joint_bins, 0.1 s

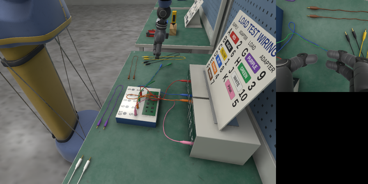R joints 88 18 -107 93 -74 4 79, 717 12 941, -12 0 -99, 6 100 -1, 20, tips 0 -22 159, 15 21 160, -15 21 160. Torso joints 853. Base. Camera 640 -906 1416, -5 76 -65, 100 2 -5

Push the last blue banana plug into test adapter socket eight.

126 117 122 118 132 125 96 35 128 128 128 128 128 128 128 128 128 137 128 128 128
